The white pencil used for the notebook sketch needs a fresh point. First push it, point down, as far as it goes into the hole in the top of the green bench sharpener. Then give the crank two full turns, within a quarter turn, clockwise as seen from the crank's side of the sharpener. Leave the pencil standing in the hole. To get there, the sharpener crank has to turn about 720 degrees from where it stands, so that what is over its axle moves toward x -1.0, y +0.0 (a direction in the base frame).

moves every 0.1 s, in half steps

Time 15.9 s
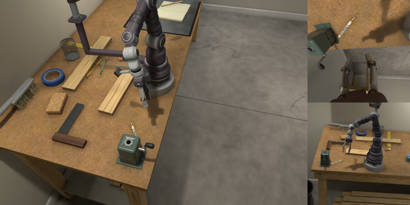C550 R489650377523595477521518596036e492578424

R467536483502550487500
R467536483501550489500
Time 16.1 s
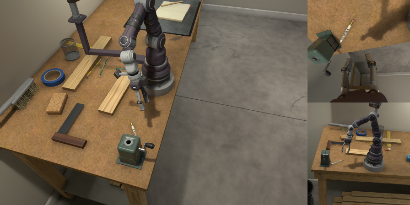C550 R486653376523594475535517592036e490579422

R467536483501548489500
R469536485501548489500
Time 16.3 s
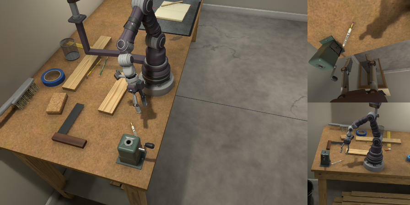C550 R484656374522593472547515587036e488580420

R469536485502548487500
R470536486502550487500
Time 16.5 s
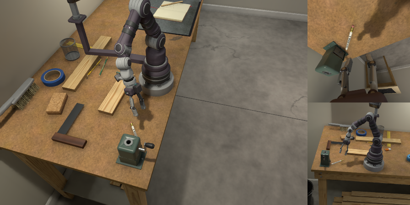C550 R481659373522593470559513580036e486582418

R470536486502550487500
R473536487502550487500
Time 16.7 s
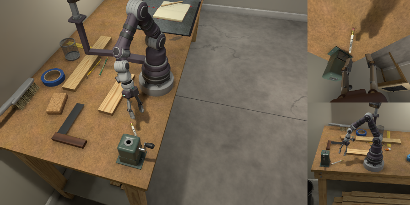C550 R479661372521592468567510573036e484583416

R474538488501550486500
R477540488500548487500
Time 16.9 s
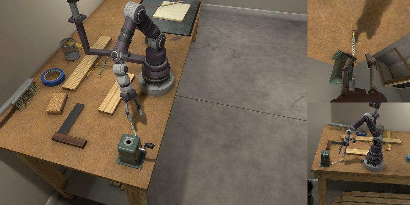C550 R477664371520592466577507564036e482585414

R478540490501546489500
R485540492501542489500
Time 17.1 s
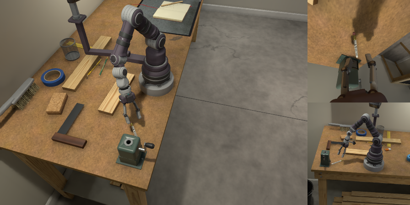C550 R475668370518591463586504550036e480587412

R489536493502538490500
R493528498502528493500
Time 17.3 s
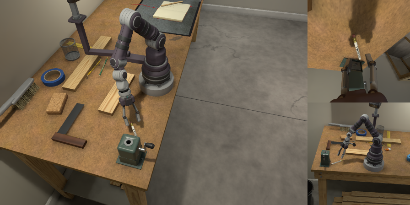C550 R474671370517591462590501543036e478588411

R496516498500516497500
hold
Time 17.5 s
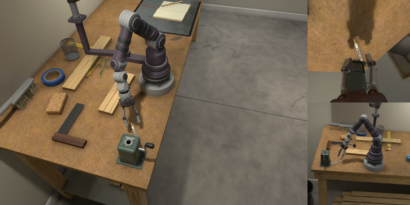C550 R474673369516591461593500537036e478589410

hold
hold
R500504500
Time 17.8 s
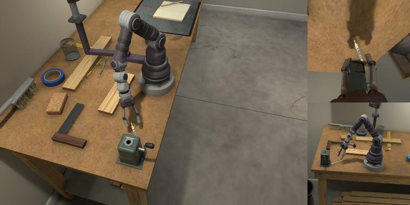C550 R474673369515591461593500537036e478590410

R499524498
R499546498500500500490
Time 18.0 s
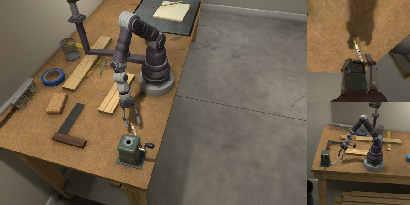C550 R474674369515591460593500537036e477590409

R499556498
R499554498
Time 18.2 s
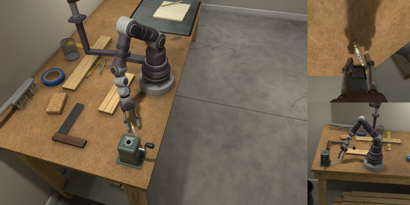C550 R474678369516591461593500537030e475593407

R500536500
hold
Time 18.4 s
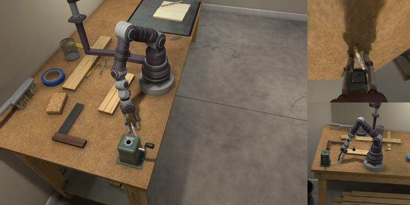C550 R474682369516591461593500537026e474596405

R500506500
R500502500500502500474
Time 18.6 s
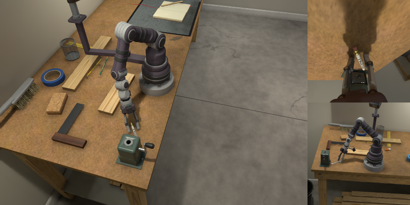C550 R474683369515591460593500537026e474597405

hold
R500500500
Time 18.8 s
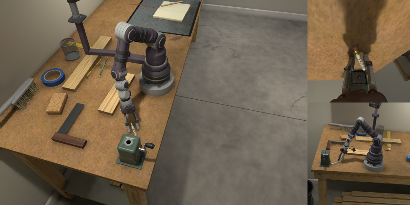C550 R474683369515591460593500536020e474597405

hold
hold
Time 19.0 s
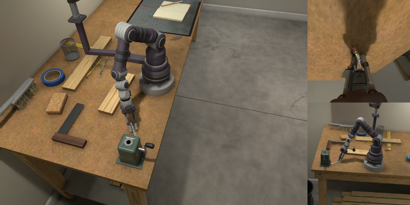C550 R474683369515591460593500536009e474597405

hold
hold
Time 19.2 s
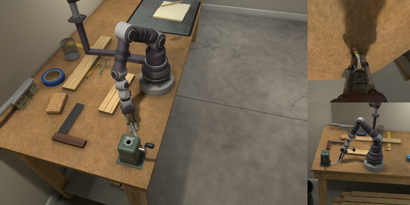C550 R474683369515591460593500536009e474597405

hold
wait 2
R502484499504492507500
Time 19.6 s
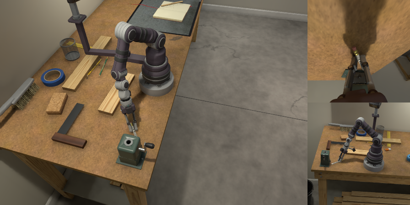C550 R474683369515591460593500536008e474597405

R502468499507484515500
R505452496510476523500
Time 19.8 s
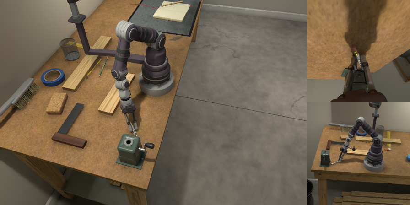C550 R474682369514591461593501538008e476595405

R509444495512472529500
R512442492514470532500
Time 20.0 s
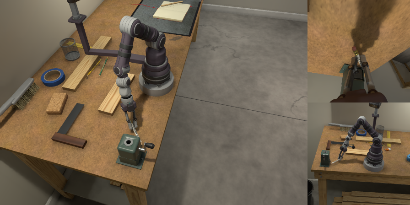C550 R474677369509594466589508546008e479591406

R514442488514470535500
R514444488516470537500
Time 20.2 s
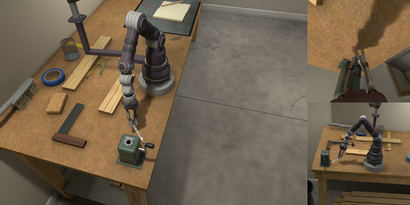C550 R475673368505595469585512552008e484588408

R514444485516470537500
R514444485516470537500
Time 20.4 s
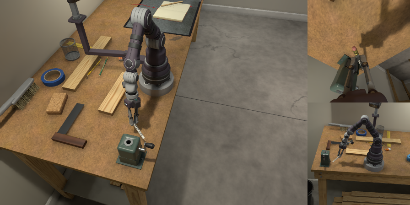C550 R476668367496597475577520561008e488586409

R514442483514470538500
R514442483514470538500
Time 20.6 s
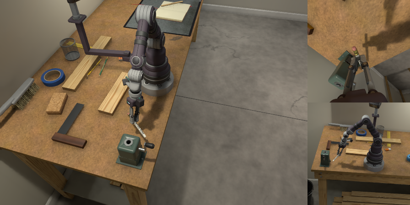C550 R477664366490597477571523566008e492585410

R514442483514470538500
R511444482514470538500
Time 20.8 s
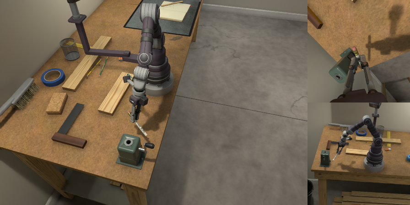C550 R478660365481596480562528573008e495584411

R511444482514470538500
R510444481516470537500
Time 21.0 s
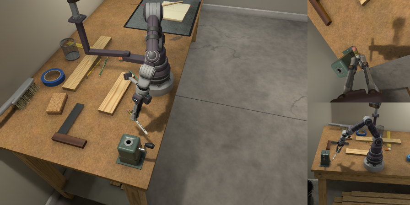C550 R479654363471594482551531580008e498584411

R509444479516470537500
R507444478514470538500
